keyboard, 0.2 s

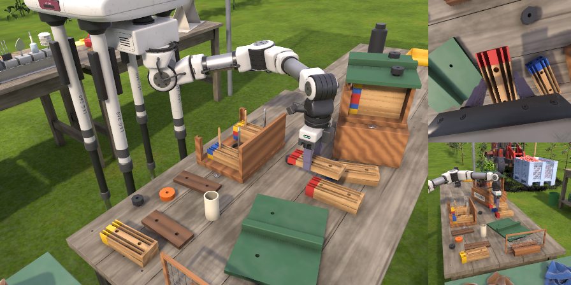R 253 559 773, 0 100 -1, 62 0 79, 55. Base. Camera 672, -3 53 85, 100 5 0

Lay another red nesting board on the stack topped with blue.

> a35 r21 w22 x11
